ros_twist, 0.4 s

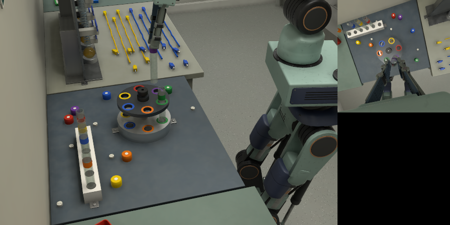R 476 10 300, 18 4 -98, 22 -98 0, 23. Camera 463 1125 853, -2 -80 -59, -100 3 -1

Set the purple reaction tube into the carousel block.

twist: {linear: {x: -0.021, y: -0.009, z: -0.051}, angular: {x: 0.00, y: 0.00, z: 0.00}}
gripper: {position: 0.000}
